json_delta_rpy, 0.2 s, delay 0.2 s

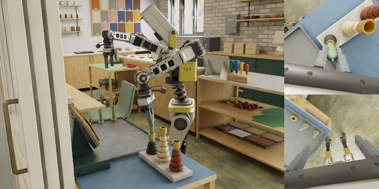R 465 -23 1183, 0 0 -100, 0 -100 0, 110. L 76 591 1001, -20 2 -98, 12 99 0, 20. Base. Camera -126 1788 1417, 19 -95 -23, -98 -19 -3

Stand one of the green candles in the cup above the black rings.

{"left": {"grip": 0.32}}
